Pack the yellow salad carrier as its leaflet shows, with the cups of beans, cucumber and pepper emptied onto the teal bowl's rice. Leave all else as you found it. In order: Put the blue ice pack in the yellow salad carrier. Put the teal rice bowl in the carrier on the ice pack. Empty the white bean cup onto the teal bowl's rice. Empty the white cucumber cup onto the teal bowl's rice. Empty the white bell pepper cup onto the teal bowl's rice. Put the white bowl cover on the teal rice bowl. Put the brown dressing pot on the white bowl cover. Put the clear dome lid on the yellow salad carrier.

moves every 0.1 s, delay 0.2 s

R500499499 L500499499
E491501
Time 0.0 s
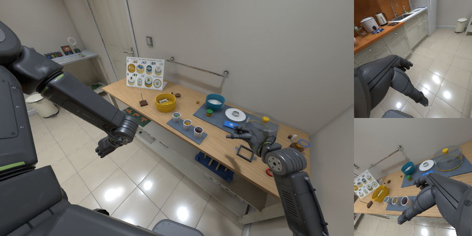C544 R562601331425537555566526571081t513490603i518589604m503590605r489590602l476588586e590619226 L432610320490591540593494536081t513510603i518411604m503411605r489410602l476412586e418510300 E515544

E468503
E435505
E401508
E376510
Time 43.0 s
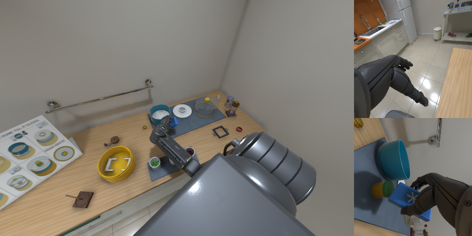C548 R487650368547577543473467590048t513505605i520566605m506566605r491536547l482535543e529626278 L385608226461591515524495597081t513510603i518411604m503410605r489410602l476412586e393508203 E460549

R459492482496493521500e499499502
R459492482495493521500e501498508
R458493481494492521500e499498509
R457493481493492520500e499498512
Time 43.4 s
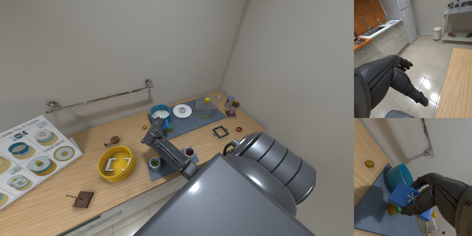C548 R471648362521588542474464590048t513505605i520566605m506566605r491536547l482535543e528626277 L385608226461591515524495597081t513510603i518411604m503410605r489410602l476412586e393508203 E460549

R455494481491492520500e499497519
R454495480490493519500e496495522
R452496480488493519500e494493526
R450497479487493518500e490490529
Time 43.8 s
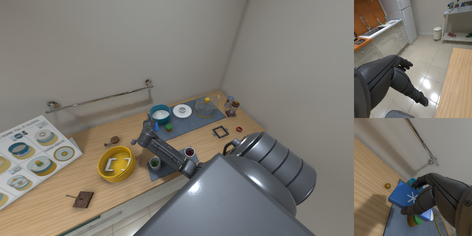C548 R454646355496594534475466591048t513505605i520566605m506566605r491536547l482535543e528625282 L385608226461591515524495597081t513510603i518411604m503410605r489410602l476412586e393508203 E460549

R448497479486494517500e486488532
R446499478485494515500e482485533
R448500479485495513500e478483531
R451500481485496511500e475482526
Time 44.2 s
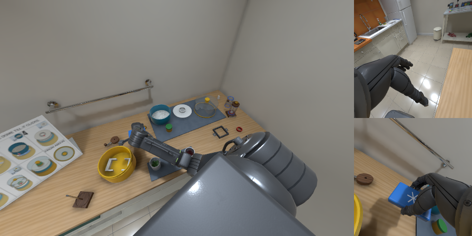C548 R434645346474595517474476593048t513505605i520566605m506566605r491536547l482535543e523621292 L385608226461591515524495597081t513510603i518411604m503410605r489410602l476412586e393508203 E460549

R459500484487497509500e475484519
R467500487489498507500e477487511
R477500491492499505500
R486499494
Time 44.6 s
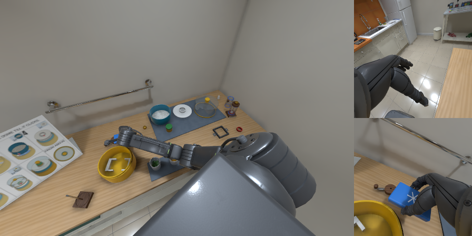C548 R417646339462593500472489595048t513505605i520566605m506566605r491536547l482535543e515616299 L385608226461591515524495597081t513510603i518411604m503410605r489410602l476412586e394508203 E460549

R493499497
R498499499499500500500
hold
hold
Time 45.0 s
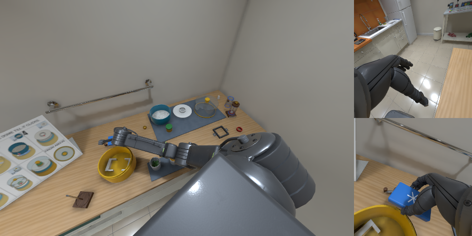C548 R414646338461592497472491596048t513505605i520566605m506566605r491536547l482535543e512615299 L385608226461591515524494597081t513510603i518411604m503410605r489410602l476412586e393508203 E460549

hold
hold
hold
R503499501
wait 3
